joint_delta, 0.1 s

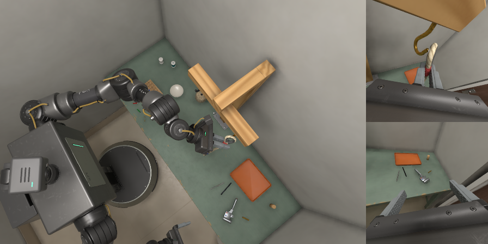R joints -38 24 52 142 -48 -42 -137, 324 -525 231, 81 -30 -50, -8 -91 41, 110. L joints 95 -11 -58 70 -58 -37 -56, 635 -234 569, 64 -65 -42, -55 -76 34, 12. Torso joints 803. Base. Camera 454 -224 1410, 10 17 -98, 85 -53 0

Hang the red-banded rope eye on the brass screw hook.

L459524485528598505457488 B500500500
